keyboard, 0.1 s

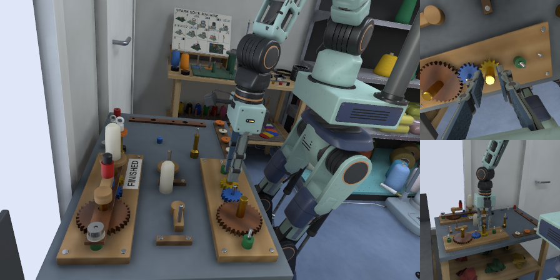R 111 373 585, 0 100 0, -12 0 99, 28. Base. Camera 447, 7 46 89, 99 -15 0

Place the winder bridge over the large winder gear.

> d1 r15
